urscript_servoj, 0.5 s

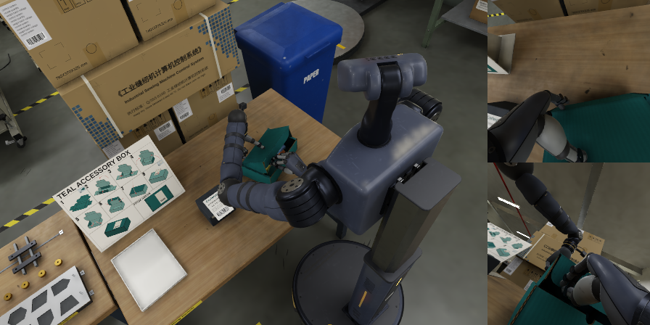R joints 1 17 -58 90 -123 -47 133, 447 36 901, 87 38 -32, 30 10 95, 0, tips 14 40 124, 24 48 124, 6 49 124, -10 41 60, -22 40 55. L joints 52 15 -55 74 47 -98 87, 554 61 901, -42 -41 -81, -60 -55 59, 93, tips 16 8 123, 24 -104 125, 4 -97 126, -10 -40 66, -21 -39 59. Torso joints 779. Base. Camera -263 525 2047, 55 -28 -79, -60 -79 -14
servoj([0.0209, 0.3018, -1.0182, 1.5635, -2.1417, -0.8229, 2.3278]) # right
rq_move(255) # right
set_thumb([0.014, 0.040, 0.124]) # right
set_index([0.024, 0.048, 0.124]) # right
set_middle([0.006, 0.049, 0.124]) # right
set_ring([-0.010, 0.041, 0.060]) # right
set_little([-0.022, 0.040, 0.055]) # right
servoj([0.9039, 0.2659, -0.9546, 1.2881, 0.8190, -1.7031, 1.5108]) # left
rq_move(7) # left
set_thumb([0.016, 0.008, 0.123]) # left
set_index([0.024, -0.104, 0.125]) # left
set_middle([0.004, -0.097, 0.126]) # left
set_ring([-0.010, -0.040, 0.066]) # left
set_little([-0.021, -0.039, 0.059]) # left
set_torso([0.779])
set_base([0.000, 0.000, 0.0000])

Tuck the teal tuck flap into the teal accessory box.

servoj([0.0231, 0.3004, -1.0172, 1.5621, -2.1414, -0.8225, 2.3283]) # right
set_thumb([0.014, 0.043, 0.123]) # right
set_index([0.024, 0.049, 0.125]) # right
set_middle([0.005, 0.049, 0.124]) # right
set_ring([-0.010, 0.042, 0.059]) # right
set_little([-0.020, 0.040, 0.054]) # right
servoj([0.9004, 0.2643, -0.9601, 1.2930, 0.8129, -1.7015, 1.5166]) # left
rq_move(4) # left
set_thumb([0.015, 0.006, 0.123]) # left
set_index([0.023, -0.103, 0.125]) # left
set_middle([0.006, -0.104, 0.125]) # left
set_base([0.000, 0.000, 0.0001])
